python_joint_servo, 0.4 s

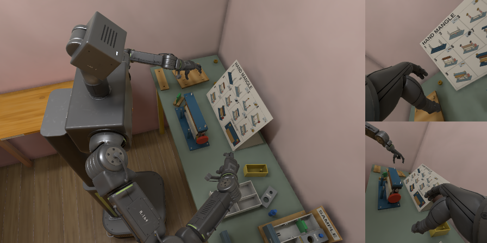R joints 52 56 -71 101 111 -36 -33, 483 -119 1093, -10 42 -90, 56 77 30, 67, tips 13 0 105, 20 79 106, 5 79 106, -8 34 55, -18 33 50. L joints -31 53 14 117 12 -43 52, 434 454 1045, 30 10 -95, -89 -32 -31, 68, tips 12 1 104, 20 -80 106, 5 -80 105, -8 -34 56, -18 -32 50. Torso joints 928. Base. Camera 242 -515 2050, 8 54 -83, 99 -10 3
right.servo_j([0.908, 0.984, -1.237, 1.770, 1.941, -0.627, -0.573])
right.gripper.move(0.067)
right.move_thumb(0.013, 0.000, 0.105)
right.move_index(0.020, 0.079, 0.106)
right.move_middle(0.005, 0.079, 0.106)
right.move_ring(-0.008, 0.034, 0.055)
right.move_little(-0.018, 0.033, 0.050)
left.servo_j([-0.544, 0.930, 0.245, 2.035, 0.206, -0.749, 0.916])
left.gripper.move(0.068)
left.move_thumb(0.012, 0.001, 0.104)
left.move_index(0.020, -0.080, 0.106)
left.move_middle(0.005, -0.080, 0.105)
left.move_ring(-0.008, -0.034, 0.056)
left.move_little(-0.018, -0.032, 0.050)
torso.move(0.928)
base.move(0.000, 0.000, 0.000)

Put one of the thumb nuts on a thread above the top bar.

right.servo_j([0.910, 0.980, -1.238, 1.766, 1.941, -0.628, -0.572])
right.move_little(-0.018, 0.033, 0.049)
left.servo_j([-0.537, 0.930, 0.240, 2.029, 0.203, -0.750, 0.915])
left.move_thumb(0.012, 0.002, 0.105)
left.move_ring(-0.008, -0.034, 0.055)
left.move_little(-0.018, -0.032, 0.049)
base.move(0.002, 0.003, -0.012)
